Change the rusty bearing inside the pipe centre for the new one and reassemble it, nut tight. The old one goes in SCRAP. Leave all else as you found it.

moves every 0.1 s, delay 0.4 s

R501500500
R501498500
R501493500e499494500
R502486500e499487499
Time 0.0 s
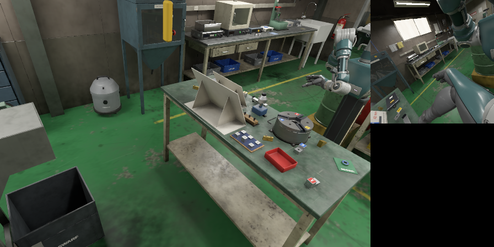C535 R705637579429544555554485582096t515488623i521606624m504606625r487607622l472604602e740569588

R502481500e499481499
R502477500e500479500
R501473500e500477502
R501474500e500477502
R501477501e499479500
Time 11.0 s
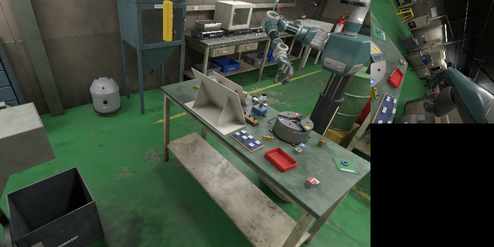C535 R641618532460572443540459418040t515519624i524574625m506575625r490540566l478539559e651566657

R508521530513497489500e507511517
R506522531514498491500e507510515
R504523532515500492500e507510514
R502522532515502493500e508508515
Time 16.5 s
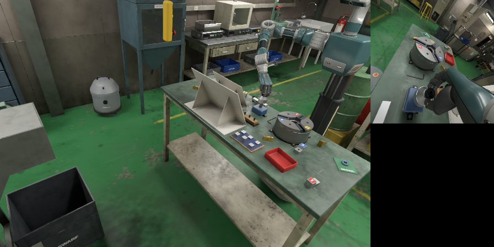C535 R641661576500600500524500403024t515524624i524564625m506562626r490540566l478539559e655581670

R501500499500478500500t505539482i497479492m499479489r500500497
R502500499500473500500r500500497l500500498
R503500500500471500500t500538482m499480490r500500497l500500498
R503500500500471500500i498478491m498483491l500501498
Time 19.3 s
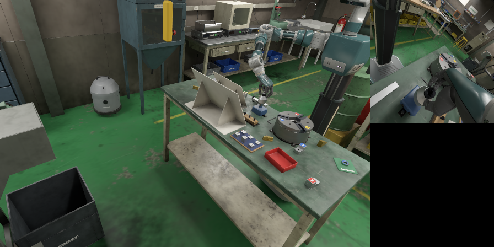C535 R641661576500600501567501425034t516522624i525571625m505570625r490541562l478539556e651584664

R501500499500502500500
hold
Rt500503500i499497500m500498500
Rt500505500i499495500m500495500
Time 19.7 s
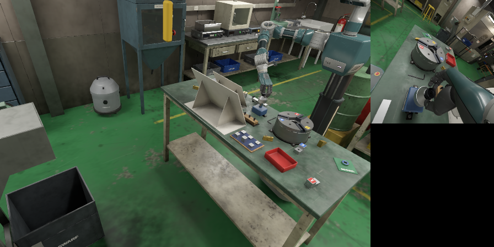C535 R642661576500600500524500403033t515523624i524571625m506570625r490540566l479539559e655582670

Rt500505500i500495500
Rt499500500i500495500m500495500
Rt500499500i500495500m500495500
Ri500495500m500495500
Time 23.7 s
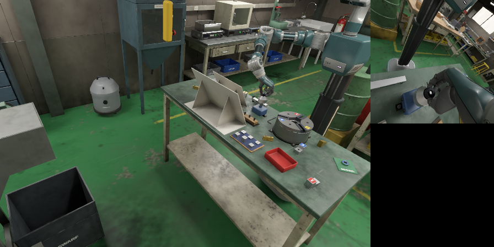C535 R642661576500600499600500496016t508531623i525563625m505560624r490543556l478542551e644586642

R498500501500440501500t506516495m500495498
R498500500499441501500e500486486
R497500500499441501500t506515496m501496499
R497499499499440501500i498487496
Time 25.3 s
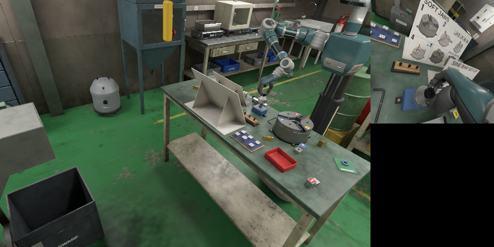C535 R641661577501600502408501461019t514527624i523563625m506559624r490543556l478542551e650575659

hold
Rt506517495m500499500
Rt505514496i499491497
R505499497499500499500t502505499i500497499m500499500
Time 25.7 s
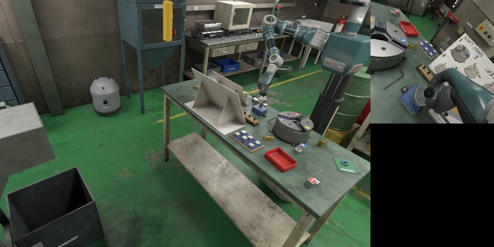C535 R640661577500600502441501420019t515527625i523563625m506559624r490543556l478542551e654572668

R505500497499501499500t500499500i500501500m500501500e502505505
R506500497499503499500t500499500i500501500e502509505
R505499498499508499500t500499500i500502500m500502500e501512503
R505499498500525499500t501499500i500503500m500503500e496521498
R504500498500544499500t501496500i500505500m500507500r500499501l500499501e488524484
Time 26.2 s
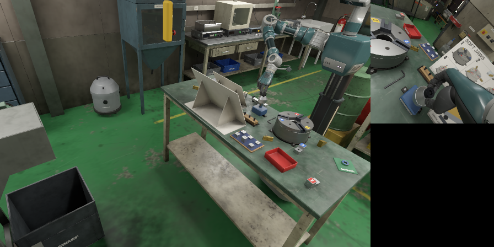C535 R641661577499600501441500419021t514526625i524564625m506559624r490543556l478542551e655572668

R503500498499556500500t501496500i500505500m500509500r500498504l500498503e480516465
R502499498499560501500t500498500m501508501l501498505
R501498498500561501500t500501500m500504501r500499506l501497504e479512446
R502500499501562501500m500500501l501499505e483510444
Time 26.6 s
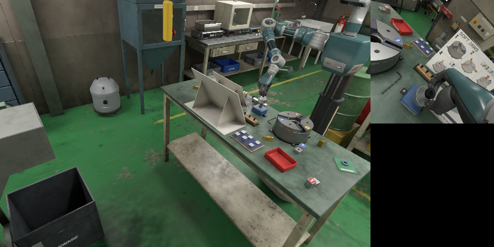C535 R641661577501600502417502444028t515524625i524568625m506565624r490543556l478542551e653580666

R502499499501562501500m500499500r500500502
R503498499501561500500r500500502
R502499499500561500500r500500502l500500502
R502499500501562501500
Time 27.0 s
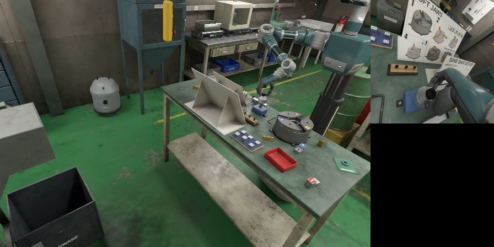C535 R641661576501600500404501528034t515522625i524571625m506571625r490541562l479539556e645584644

R501499500501562501500r500500502
R501499499501561501500r500499501e497466478
R501500499500560501500
R500496499500561502500
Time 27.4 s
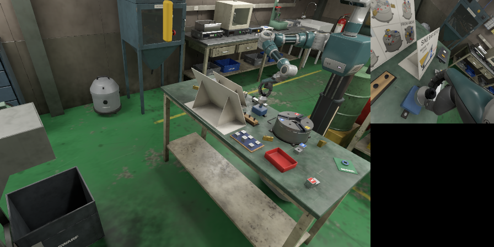C535 R641661576500600499462501593033t515523625i524571625m506571625r490541565l478539560e643592631

R502501501500560499500e500496513
R500499501500560500500
R500499499500561501500
R502500500500561501500
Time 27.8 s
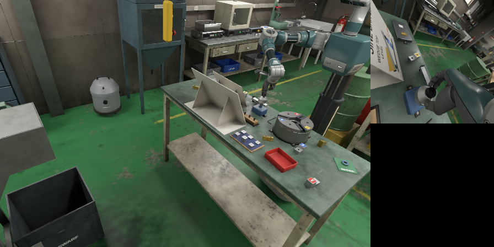C535 R642661576500600500558500582033t515523625i524571625m506571625r490540566l478539560e643586627

R501499500500560501500
R501499500500560501500
R501499500500561501500
R502500500500561501500
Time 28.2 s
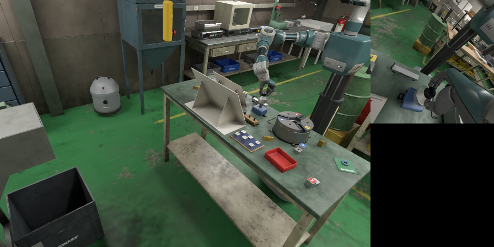C535 R641661576500600500598500517033t515523625i524571625m506571625r490540566l478539560e644586639

R502499500500557501500
R502499499499552501500
R502499498499543501500
R502499498499525501500
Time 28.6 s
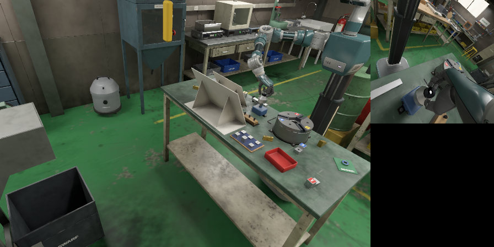C535 R641661576500600502575501434033t515523625i524571625m506571625r490540566l478539560e650586659

R502499499
hold
hold
hold
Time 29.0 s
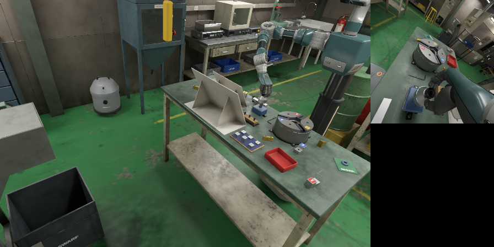C535 R641660576500600500525500403033t515523625i524571625m506571625r490540566l478539560e655583671

hold
hold
R502500500
hold
hold
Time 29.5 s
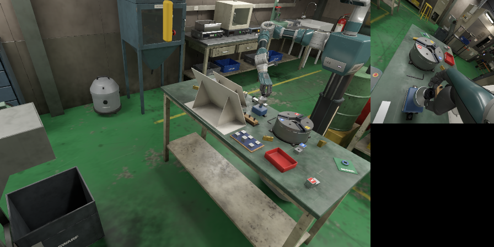C535 R641661576500600500525500403033t515523625i524571625m506571625r490540566l478539560e655583671

Rt500502500i500499500m500499500
Rt500506500i500495500m500495500
R501499500
R501499500500499500500t500505500i500495500m500495500
R501499499500496500500t500500499i500495500m500495500
R502500499500490500500i500497500m500495500
R502500499501473500500t500505499m500500499e493512487
R501500500500455500500t500512498i499497499m500499499r500500498l500500498
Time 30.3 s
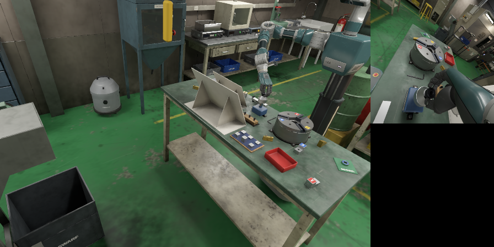C535 R641661577500600500525500403025t515527625i524566625m506566625r490540566l478539560e656583671

R501500500500444500500t501513497i499496498m500497498r500500497l501500497
R502499500499440500500t500512497i499493498m500495498
R502499499499439500500t500512497i499491498m500494498r500500497l501501497
R502499500500439500500t500513496i499491497m500493497r500500497
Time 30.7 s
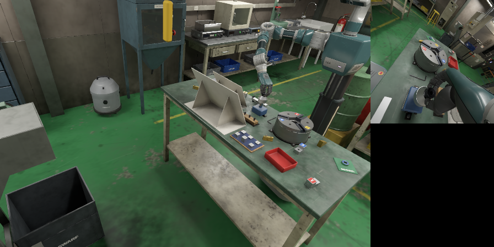C535 R641661577500600501559501419022t515528624i524565626m506565625r490540565l478539559e652587665

R502499500500439500500r500500497l500500498e488492450
R501499500500439500500r500500497l500500498
R501498500500440500500t500514496i499492498l500500498
R501498501500440500500
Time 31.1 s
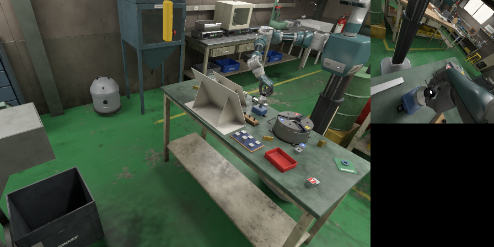C535 R641661576500600499599500483021t516529624i524566626m506564625r491540562l479540556e645589646

R501499501500439500500r499501498l500501498e499490476
R501499500500439501500
R501498500500440500500
R500498500500440500500t501514497r500502499l500501499e501483496
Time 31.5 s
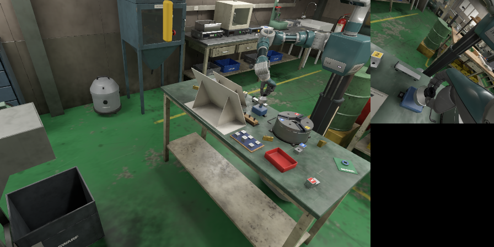C535 R642661576500600499575501566021t515529624i524565625m506564625r491540558l479540553e643586629

R500499500500440500500
R501499500499440500500
R501499500499440500500
R501499499500440500500
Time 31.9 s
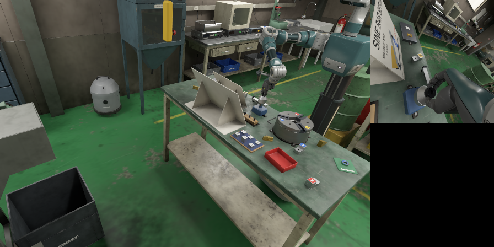C535 R642661576500600499496501600020t515529624i524564625m506564625r490541557l478541552e643580625

R501499499500439500500e506493541
R501499499499439500500e510503557
R501499499499440500500e516513568
R501499499499440500500
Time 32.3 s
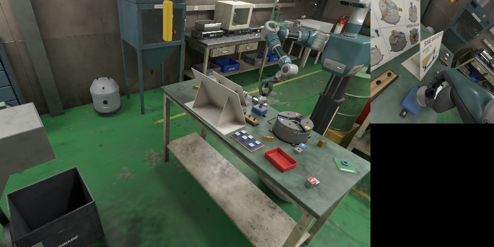C535 R642660577501600499420501560020t515528625i524563625m506564624r490542556l478542551e644573633

R501499499499441500500
R502499499499443500500e522489541
R501499499498458500500
R501499499498481500500
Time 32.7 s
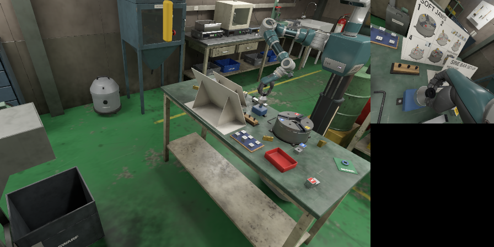C535 R642660577501600501406501465020t516529625i524564625m506564624r490542556l478542551e649576658

hold
hold
Rt501510497i499495499m500496499
R501499499500501499500t500503500i500499500m500499500
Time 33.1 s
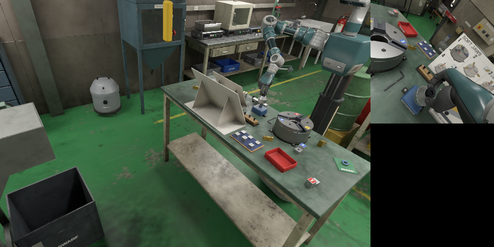C535 R642660577500600500441500419020t515529625i524564625m506564625r490542556l478542551e655572669

R501499499500504500500t500499500i500501500m500501500e501507503
R501500498500510500500t500499500i500501500m500501500e500515503
R501500499501527500500t500499500i500502500m500502500e495523496
R501500500501545500500t501499500i500503500m500503500
R501500499501556501500t501495499i500505500m500505500r500499502l500499501
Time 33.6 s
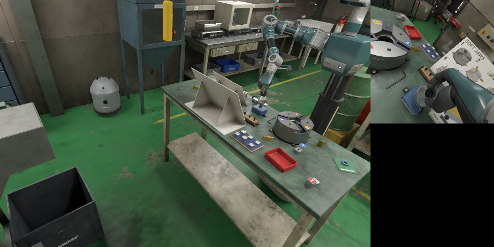C535 R642660577501600500441500420022t515528625i524565625m506565625r490542556l478542551e655573669

R501500499501560501500t500496499r500499504l501498503e477512448
R501500499501561501500l501498505
R501499500502561501500t499500500i499501500r500499506l500499503e484507444
R502498500502561501500l500500502e488505449
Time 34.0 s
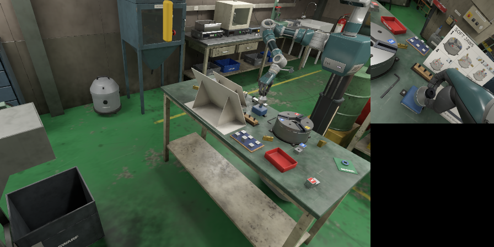C535 R642660577501600500410501455027t515525625i524567625m506568625r490542556l478542551e650581661

R502500500502561501500t500501500r500499505l500500502
R502501500502561500500r500500502
R501499500501561500500r500500502l500500502
R502499500501561500500
